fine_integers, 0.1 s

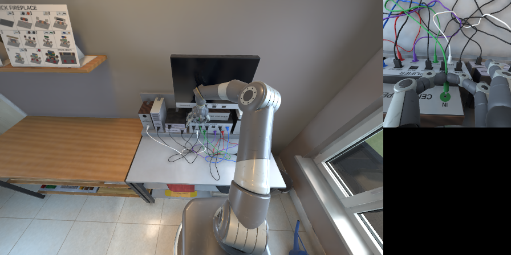R 710 64 221, 9 -1 -100, 7 100 0, 0, tips 0 -12 158, 30 95 176, 0 8 161, -30 95 176. Base. Camera 19 153 921, 68 -3 -74, -4 -100 0
71023,6434,22126,1140,30442,-90,0,0,-1250,15793,3034,9498,17614,0,835,16054,-3034,9508,17607,0,0,0

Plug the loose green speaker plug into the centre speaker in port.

71626,6314,22013,1141,30443,-89,0,0,37,14986,3034,9551,17583,0,-1209,14694,-3034,9556,17581,-3,0,2
